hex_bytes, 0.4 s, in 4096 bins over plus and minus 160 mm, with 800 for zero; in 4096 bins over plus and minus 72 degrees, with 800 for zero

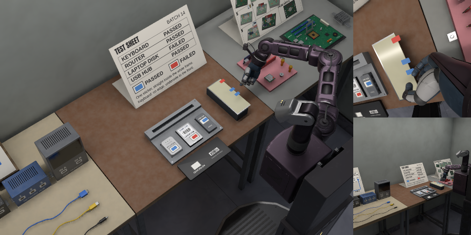R 249 1528 1229, -52 37 -77, 0 90 44, 9, tips 15 24 91, 14 55 92, 6 36 63, -8 34 55, -18 33 49. Base. Camera 2430, -2 82 57, 100 2 0

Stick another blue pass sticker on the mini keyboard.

7859D28357E99419AEE27800800800800800800800800800800800800800800800800800800
